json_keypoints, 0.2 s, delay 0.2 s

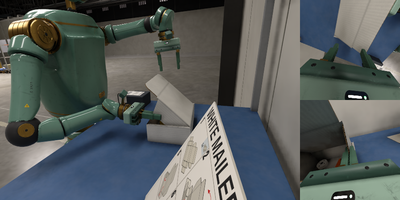R 472 -182 107, 99 -11 -7, -11 -99 -2, 2. L 499 22 258, 9 -5 -99, -100 0 -9, 68. Base. Camera 576 -761 377, -21 92 -33, 98 20 -6
{"right": {"points": [352.7, -168.5, 115.6, 472.8, -170.6, 107.1, 470.4, -192.5, 106.7]}, "left": {"points": [488.1, 28.6, 377.2, 455.0, 22.3, 253.9, 542.7, 22.3, 261.8]}, "base": [0.0, 0.0, 0.000]}

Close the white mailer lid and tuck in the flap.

{"right": {"points": [352.9, -168.3, 115.5, 472.9, -171.7, 106.1, 470.6, -191.6, 105.7]}, "left": {"points": [492.2, -87.8, 366.3, 454.7, -84.9, 244.1, 542.3, -92.1, 248.7]}}
